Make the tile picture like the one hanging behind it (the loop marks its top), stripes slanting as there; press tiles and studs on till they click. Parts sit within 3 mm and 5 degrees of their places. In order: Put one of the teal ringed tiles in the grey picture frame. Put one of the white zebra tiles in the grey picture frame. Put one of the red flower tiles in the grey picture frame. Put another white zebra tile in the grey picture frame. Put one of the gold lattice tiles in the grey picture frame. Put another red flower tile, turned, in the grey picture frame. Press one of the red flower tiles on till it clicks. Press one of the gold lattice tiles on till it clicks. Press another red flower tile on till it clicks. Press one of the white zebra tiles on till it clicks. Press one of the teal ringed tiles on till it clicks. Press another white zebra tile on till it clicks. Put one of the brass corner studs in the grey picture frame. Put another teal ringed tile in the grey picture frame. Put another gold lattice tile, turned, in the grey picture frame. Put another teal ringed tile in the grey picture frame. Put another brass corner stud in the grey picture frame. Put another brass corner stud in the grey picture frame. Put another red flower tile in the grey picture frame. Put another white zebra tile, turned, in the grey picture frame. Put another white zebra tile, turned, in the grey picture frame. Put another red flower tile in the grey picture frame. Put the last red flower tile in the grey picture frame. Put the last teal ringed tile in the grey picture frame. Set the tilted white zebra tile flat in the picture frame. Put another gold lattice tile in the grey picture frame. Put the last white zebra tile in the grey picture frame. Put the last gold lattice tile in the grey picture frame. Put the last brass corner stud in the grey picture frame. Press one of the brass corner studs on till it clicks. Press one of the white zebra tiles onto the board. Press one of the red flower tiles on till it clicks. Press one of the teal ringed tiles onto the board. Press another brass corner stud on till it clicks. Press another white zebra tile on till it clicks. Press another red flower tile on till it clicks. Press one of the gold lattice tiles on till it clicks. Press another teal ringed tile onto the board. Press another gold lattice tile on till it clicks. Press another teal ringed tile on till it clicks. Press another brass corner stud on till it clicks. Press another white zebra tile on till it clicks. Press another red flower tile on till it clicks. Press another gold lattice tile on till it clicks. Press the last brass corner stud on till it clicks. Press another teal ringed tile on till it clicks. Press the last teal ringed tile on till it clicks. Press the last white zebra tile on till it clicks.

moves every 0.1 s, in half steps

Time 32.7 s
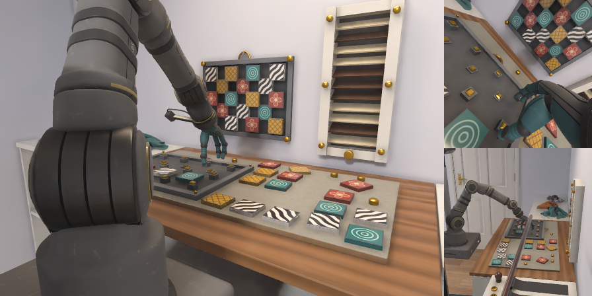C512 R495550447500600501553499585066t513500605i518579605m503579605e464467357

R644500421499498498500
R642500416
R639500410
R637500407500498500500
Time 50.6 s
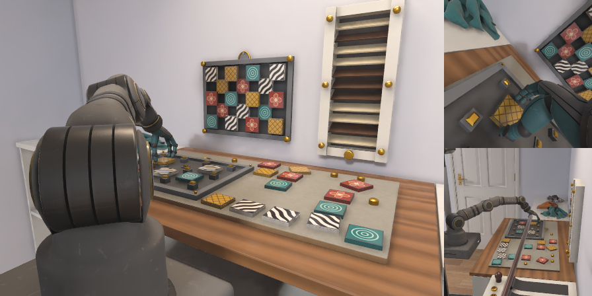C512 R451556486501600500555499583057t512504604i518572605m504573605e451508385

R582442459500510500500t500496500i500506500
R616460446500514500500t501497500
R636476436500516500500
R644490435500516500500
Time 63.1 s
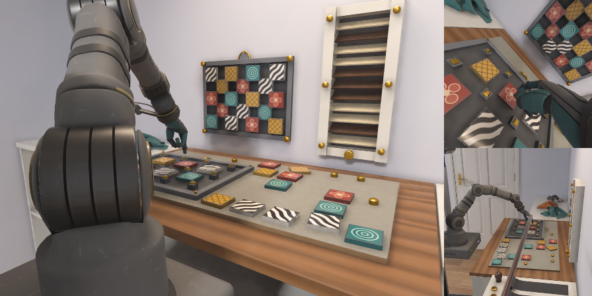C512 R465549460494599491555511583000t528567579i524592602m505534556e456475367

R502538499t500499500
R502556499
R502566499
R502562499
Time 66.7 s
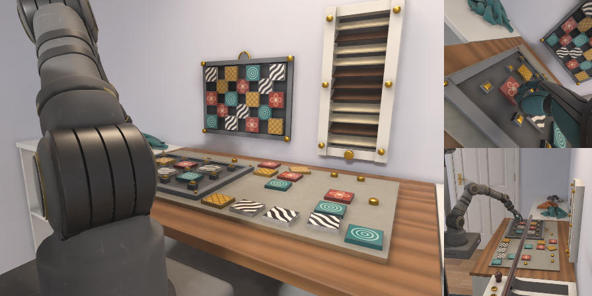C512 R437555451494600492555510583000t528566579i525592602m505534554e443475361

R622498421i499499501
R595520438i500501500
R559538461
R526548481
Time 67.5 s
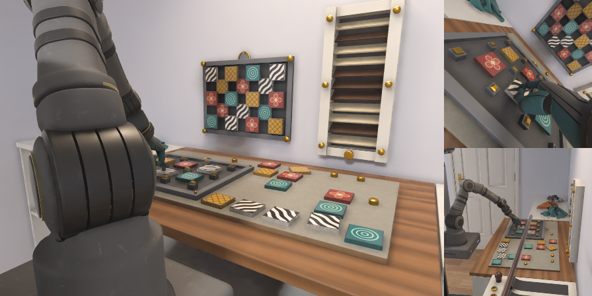C512 R452558441495600496554506584000t528566579i525594601m505534554e448468354

R506470499
R506462499i498497501
hold
Ri500500501
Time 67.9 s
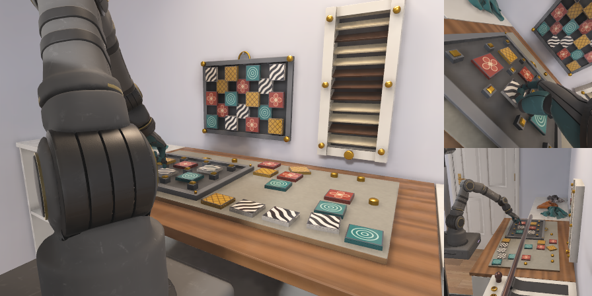C512 R453555441495600492554510583000t528566579i523591602m505534554e450467353

R500490500i501501500
hold
hold
hold
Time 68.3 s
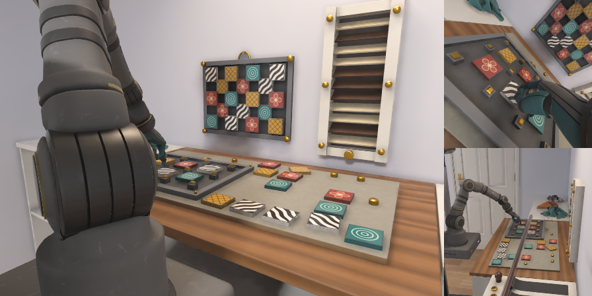C512 R453554441494599491554511583000t528566579i524592602m505534554e451467353

hold
R541500474
R578502450
R614504427
R622506421
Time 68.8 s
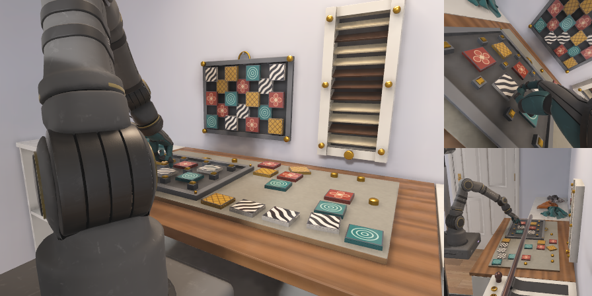C512 R461554436494599491554511583000t528566579i524592602m505534554e454464349

R595520438
R557536462
R526546481
R510546493
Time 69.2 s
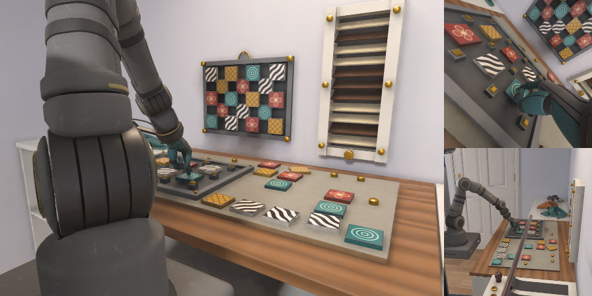C512 R472557428494599492554510583000t528566579i524592602m505534554e459462346

R505538496
R504530498
R504498498i499499501
R507470506i499499501
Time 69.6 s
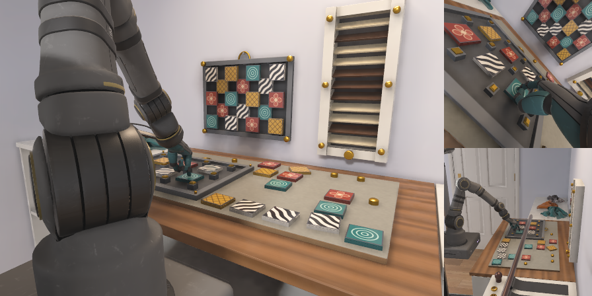C512 R472558428495600496554506584000t528566579i525593602m505534554e457462346

R529466537i498499501
R551468575
R572482606
R579500617i500500499
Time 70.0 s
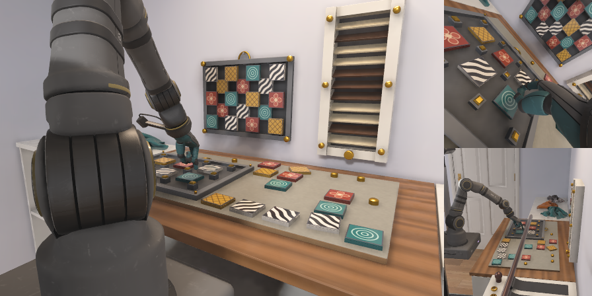C512 R478554436495599491555510583000t528566579i523592603m505534554e460464350

R563520592
R540540556
R518548525i501501500
R506548508
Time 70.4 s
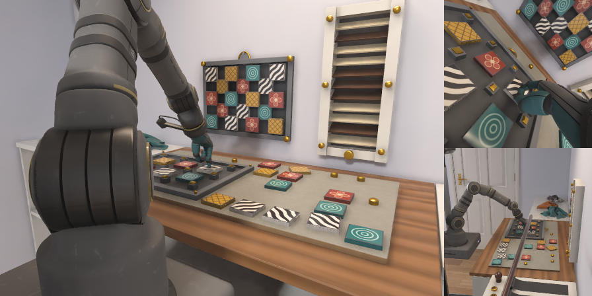C512 R485557447494599491555510583000t528566579i523591602m505534554e462470361

R503542501i501500500
R503536501i501502500
R503504501
R502468499i501503500
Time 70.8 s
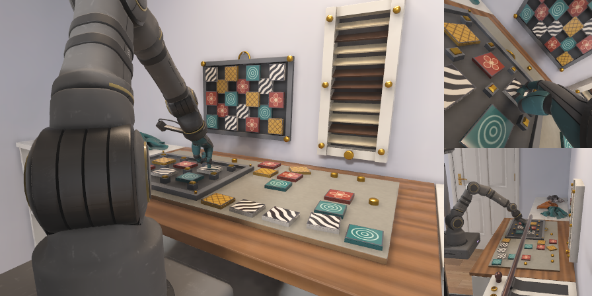C512 R485558448496600496554506584000t528566579i523589603m505534554e461470361

R502440499i502505499
R500418500
R500428496i500502499
R501454497
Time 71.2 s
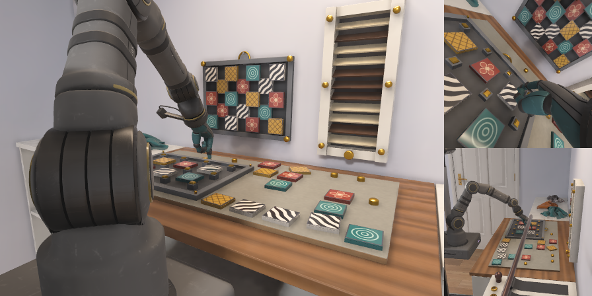C512 R485549448494600492555510583000t528566579i525593602m505534554e463468358

Ri499499500
hold
hold
hold
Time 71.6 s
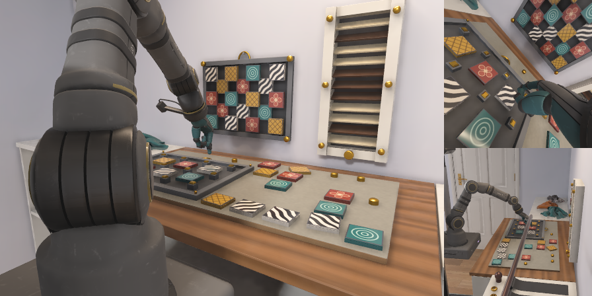C512 R485547448494599491554511583000t528566579i524592602m505534554e463467357

hold
Rt500494507m500499504
Rt497476520i497499501m500498518
Rt492450527i495497502m499522545
Rt488437519i494497502m499550547
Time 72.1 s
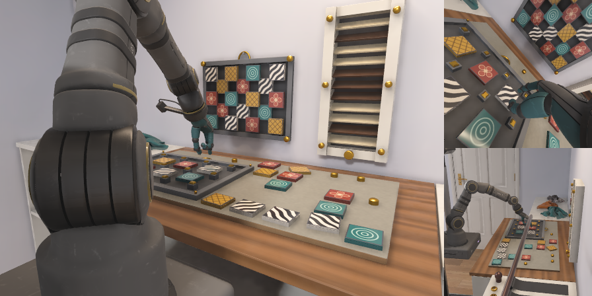C512 R485547448494599491554511583016t524536603i521591603m504538585e463467357

Rt487444506
Rt491464498m500537510
Rm500519500
hold
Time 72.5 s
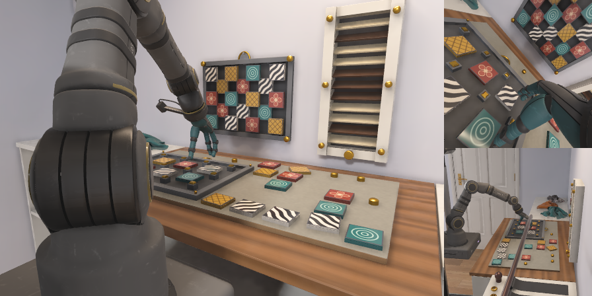C512 R485547448494599491554511583081t513491604i518590604m504586606e463467357

hold
R525500488t500506501i500497501m500498500
R551502476502500499500t500512501i500492501m500491500
R588502456t500515501i500489501m500489500
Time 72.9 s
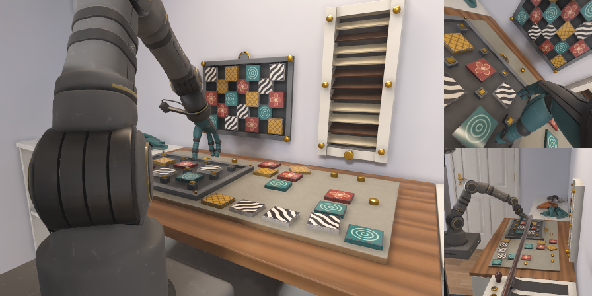C512 R489547446494599491554510583073t513498605i517584605m504583606e464467356

R617504443504502498500t499512500i500487500m500489500
R634504433505502497500t499511500i500489500m500489500
R643504428t500513500i500488500m500488500
R645504427505500497500t500507500i500488500m500488500
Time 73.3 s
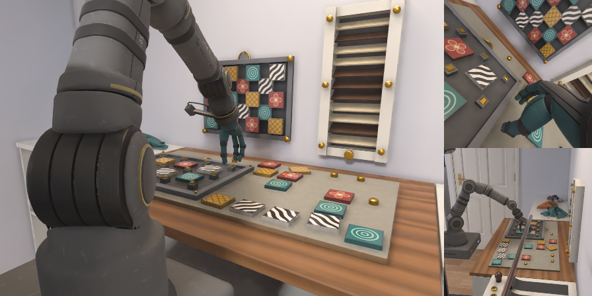C512 R508548437495600493555508583045t513512605i517569605m504570606e470464352

R648504428t500506500i500490500m500490500
R649506428503500496500t500504500i500495500m500494500
R649504428505500496500t500503500i500497500m500497500
R647504427i500497500
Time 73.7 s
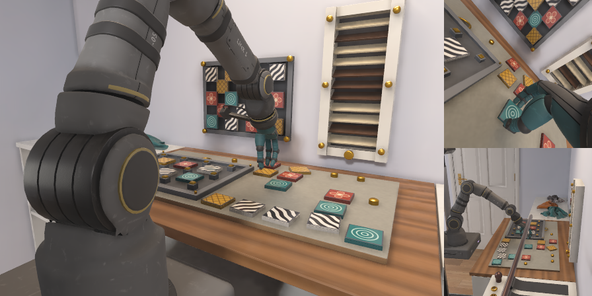C512 R529548426497600495555506583033t513517605i517562605m504562606e478464349

R647504427505500496500t501506499i500494499m500496499
R647504427t500501500i501500500m500499500
R647506427505500496500i500502500
R647506427
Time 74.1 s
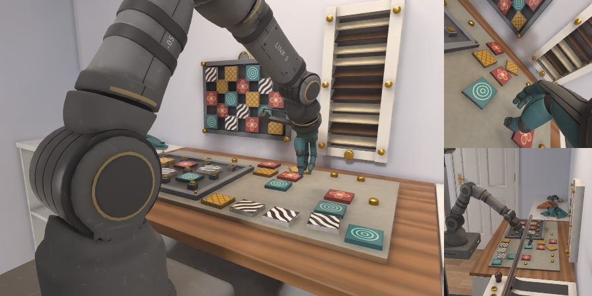C512 R551549416498600497555503583029t513519605i518560605m504560605e488465346

R647506427505500497500
R647508427505500497500
R643512428
R623520438503500496500
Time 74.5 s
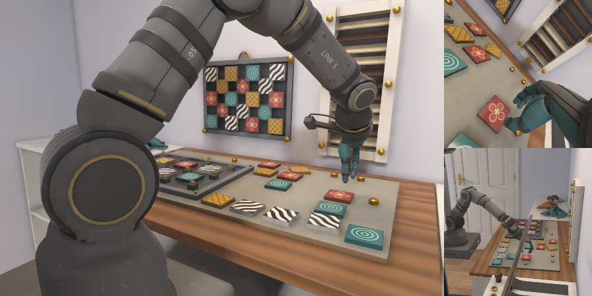C512 R573550406499600499555501583030t513518605i517561605m504561606e500470344

R599528451503500496500e559540494
R561524469
R534516482
hold
